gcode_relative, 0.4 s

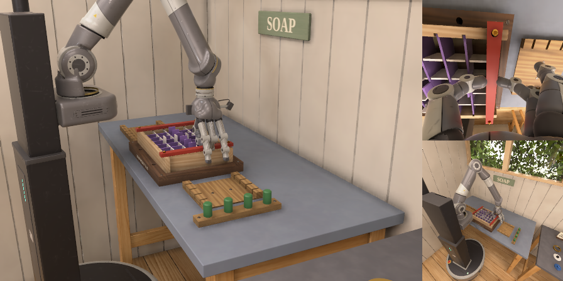R 366 -306 88, -4 -4 -100, -16 -99 5, 17, tips 0 -23 157, 30 95 176, 0 17 160, -30 94 176. Base. Camera -375 -1496 575, 51 80 -31, 84 -54 -2

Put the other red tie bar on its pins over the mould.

G91 G1 X0.4 Y-5.7 Z22.9 A0.0 B0.5 C0.0 S27.9
M100 (thumb) 0.0 -7.4 0.7
M100 (index) 0.0 7.0 -3.5
M100 (middle) 0.0 9.3 1.0
M100 (ring) 0.0 7.1 -3.5
